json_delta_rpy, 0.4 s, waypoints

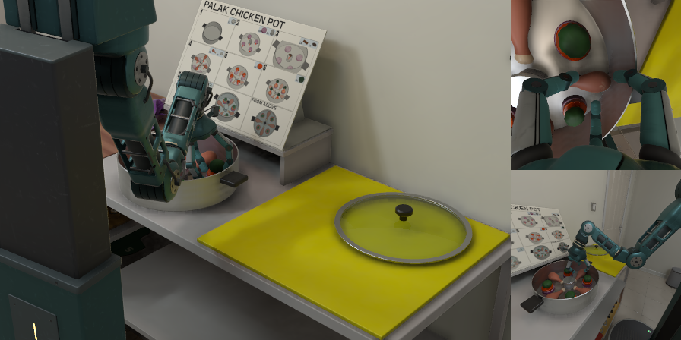R 509 98 65, 9 -30 -95, -47 -85 22, 61, tips 0 -38 152, 34 19 153, -34 20 153. Base. Camera -947 -932 978, 76 47 -46, 53 -85 1

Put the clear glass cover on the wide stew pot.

{"arm": {"position": {"x": 9.2, "y": -55.6, "z": 58.0}, "rotation": {"roll": 4.2, "pitch": -2.3, "yaw": -13.4}, "grip": 0.34, "thumb": {"thumb_x": 0.0, "thumb_y": 4.0, "thumb_z": 0.0}, "index": {"index_x": -4.4, "index_y": -2.8, "index_z": -1.0}, "middle": {"middle_x": 5.3, "middle_y": -3.3, "middle_z": -1.0}}}
